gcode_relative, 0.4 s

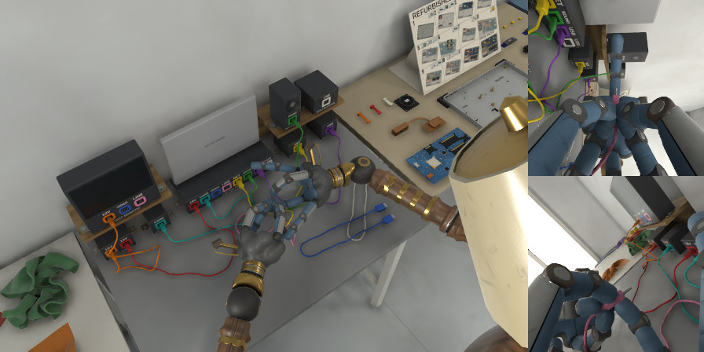R 692 -66 156, 23 97 7, 5 6 -100, 4, tips 0 -11 162, 116 0 177, 0 12 162, -128 0 172. L 666 -53 155, 67 -75 0, 51 46 73, 3, tips 0 10 177, 9 0 177, 1 -12 177, -12 2 177. Base. Camera 87 302 1184, 52 -31 -80, -56 -83 -5

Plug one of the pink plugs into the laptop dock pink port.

T1 G91 G1 X0.0 Y0.0 Z0.0 A0.0 B0.0 C0.0 S9.3
T1 M100 (thumb) 0.0 -8.7 4.1
T1 M100 (middle) 0.8 10.9 6.1
T1 M100 (ring) 1.0 0.0 0.7
T2 G91 G1 X0.0 Y0.0 Z0.0 A0.0 B0.0 C0.0 S0.0
T2 M100 (thumb) 0.0 -8.1 -5.0
T2 M100 (index) -12.0 -0.4 -8.1
T2 M100 (middle) 0.3 11.8 -7.8
T2 M100 (ring) 11.7 -0.2 -7.3
